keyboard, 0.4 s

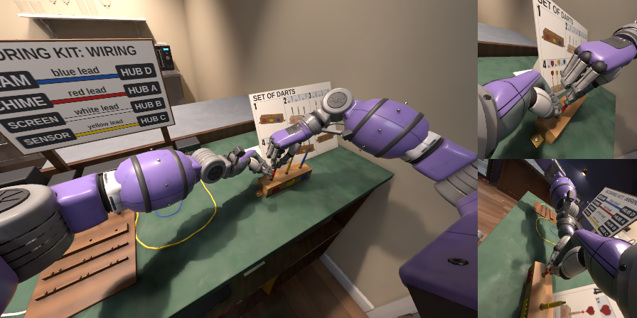R 117 318 376, -19 98 1, -97 -19 -17, 0, tips 14 39 124, 17 54 126, 7 44 71, -10 40 63. L 101 352 381, 81 58 -8, -10 0 -100, 0, tips 11 -42 124, 17 -49 125, 6 -44 67, -10 -41 60. Base. Head -24 38. Camera 430, 0 62 79, 100 0 0

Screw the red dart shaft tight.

R> z3 thumb -6 -14 3 index 0 14 3
